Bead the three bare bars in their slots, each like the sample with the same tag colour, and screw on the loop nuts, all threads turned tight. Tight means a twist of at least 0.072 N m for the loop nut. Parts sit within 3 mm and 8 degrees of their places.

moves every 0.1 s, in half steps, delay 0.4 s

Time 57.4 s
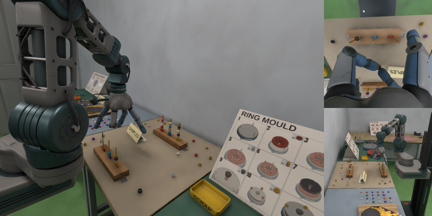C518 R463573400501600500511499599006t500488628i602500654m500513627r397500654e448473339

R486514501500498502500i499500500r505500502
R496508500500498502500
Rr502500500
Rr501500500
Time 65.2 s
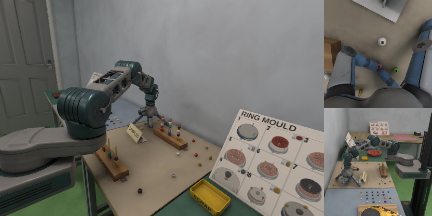C518 R493611485500600501481499598007t500487628i628500634m500514627r373500635e471517422

Rr507500506
hold
Ri493500507r508500507
hold
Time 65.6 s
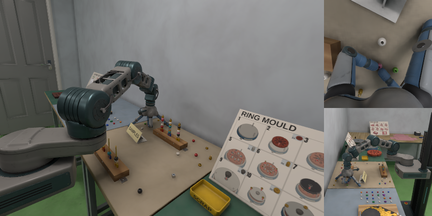C518 R492611485500600501481499598006t500488627i627500635m500513628r373500635e471517422

hold
R498504500
R498496500
R498490500
R498482498i493500507r507500506
R498464498i492500506r507500505
R500444498500502500500i492500506r507500505
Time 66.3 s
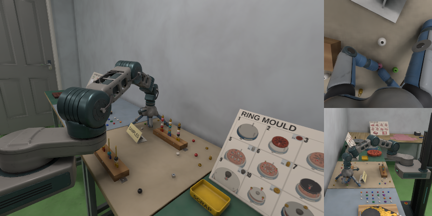C518 R492611485500600501481499598006t500488627i626500636m500513628r374500636e471517422

R498422494500504500500i493500505r507500505
R497408484500504500500i493500505r506500504e494454468
R494402466498506500500i493500505r506500504e492450456
R490406449498506500500i493500505r505500504
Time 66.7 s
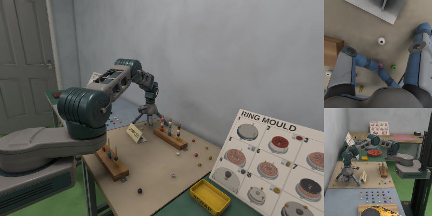C518 R492606485500600500481500598006t500488627i618500643m500513628r382500642e470514421

R485418435500506500500i493500504r504500503
R482428423500504502500i496500502r505500503
R480442411498504502500r507500504
R480454405498506502500i497500501
